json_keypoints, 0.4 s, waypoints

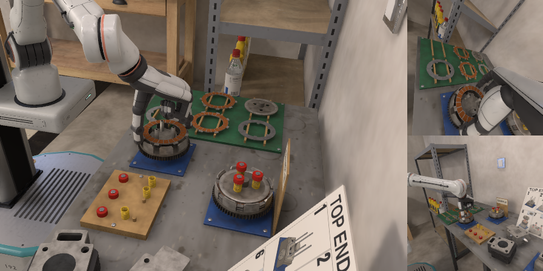R 604 -306 884, 2 0 -100, 74 67 1, 81, tips 22 -3 177, 21 135 178, 9 64 89, -14 61 79, -31 59 73. Camera 804 -1033 1374, -12 82 -56, 98 17 5
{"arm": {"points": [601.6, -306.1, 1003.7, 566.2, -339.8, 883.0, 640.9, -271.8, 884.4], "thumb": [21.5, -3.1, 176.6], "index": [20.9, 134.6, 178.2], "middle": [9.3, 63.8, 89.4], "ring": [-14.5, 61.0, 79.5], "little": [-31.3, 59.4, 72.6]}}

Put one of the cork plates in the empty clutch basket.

{"arm": {"points": [601.2, -306.0, 989.0, 571.1, -335.0, 868.4, 635.3, -276.5, 869.6], "thumb": [21.4, 11.6, 177.8], "index": [21.2, 120.6, 179.5], "middle": [9.3, 63.8, 89.3], "ring": [-15.0, 60.9, 79.6], "little": [-30.4, 58.6, 73.2]}}
